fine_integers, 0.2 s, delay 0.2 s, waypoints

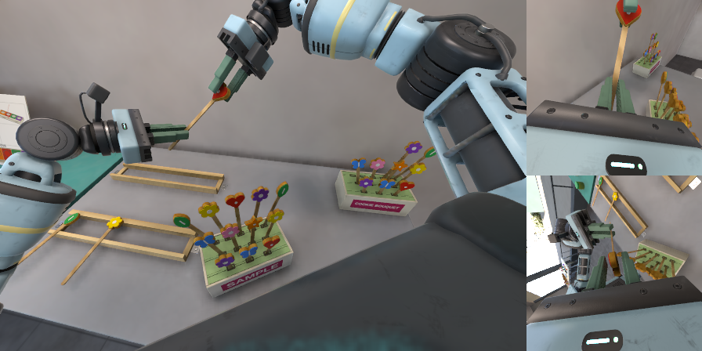R 525 -99 424, -11 70 -70, 28 -65 -70, 27. L 530 5 342, 22 -95 -24, -95 -15 -27, 9. Base. Head -21 43. Camera 97 -30 575, 68 -26 -69, -36 -93 0
52467,-9863,42357,-23166,-3937,-65,2659,53045,486,34216,14240,-15167,14014,933,0,0,0,-3705,7587

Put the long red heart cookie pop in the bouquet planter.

52437,-9772,42265,-23166,-3936,-84,866,53033,409,34079,14239,-15171,14010,2139,-14,-59,7,-3704,7587
